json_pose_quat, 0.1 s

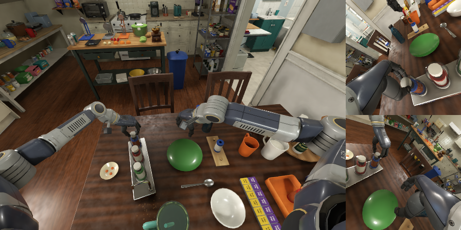R 501 -88 287, 0 0 -100, 87 50 0, 56, tips 15 11 125, 24 82 126, 6 83 126, -10 40 66, -22 39 60. L 580 187 176, 0 0 -100, -37 93 0, 24, tips 19 -27 124, 24 -66 125, 5 -65 125, -10 -43 56, -22 -42 51. Base. Camera 117 -5 777, 70 -5 -71, -7 -100 0
{"right": {"position": [0.501, -0.088, 0.287], "rotation": [0.000, 0.499, 0.866, 0.000], "gripper": 0.056, "thumb": [0.015, 0.011, 0.125], "index": [0.024, 0.082, 0.126], "middle": [0.006, 0.083, 0.126], "ring": [-0.010, 0.040, 0.066], "little": [-0.022, 0.039, 0.060]}, "left": {"position": [0.580, 0.187, 0.176], "rotation": [0.000, -0.186, 0.983, -0.002], "gripper": 0.024, "thumb": [0.019, -0.027, 0.124], "index": [0.024, -0.066, 0.125], "middle": [0.005, -0.065, 0.125], "ring": [-0.010, -0.043, 0.056], "little": [-0.022, -0.042, 0.051]}, "base": [0.000, 0.000, 0.000]}

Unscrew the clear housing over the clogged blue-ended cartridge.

{"right": {"position": [0.501, -0.088, 0.288], "little": [-0.021, 0.039, 0.060]}, "left": {"position": [0.578, 0.187, 0.176], "rotation": [0.001, -0.332, 0.943, 0.002], "gripper": 0.008, "thumb": [0.022, -0.068, 0.104], "index": [0.021, -0.044, 0.117], "middle": [0.005, -0.047, 0.115], "ring": [-0.010, -0.042, 0.056]}}
